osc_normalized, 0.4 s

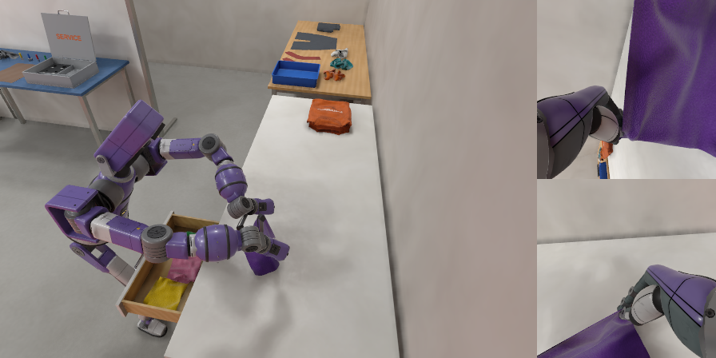R 724 2 959, -17 61 -77, 96 -7 -26, 0, tips 15 43 124, 22 49 125, 7 49 126, -13 47 122. L 614 179 959, -26 67 -69, -94 -33 3, 0, tips 3 -56 118, 20 -41 122, 9 -58 129, -12 -47 122. Base. Camera 869 -733 1956, -19 73 -66, 96 27 2

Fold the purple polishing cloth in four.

[0.038, 0.019, -0.029, -0.005, -0.045, 0.001, 1.00, 0.000, 0.000, 0.000, 0.000, 0.000, 0.000, 0.000, 0.000, 0.000, 0.000, 0.000, 0.000, 0.041, 0.023, -0.033, -0.005, -0.042, -0.013, 1.00, 0.000, 0.000, 0.000, 0.000, 0.000, 0.000, 0.000, 0.000, 0.000, 0.000, 0.000, 0.000, 0.000, 0.000, 0.000]
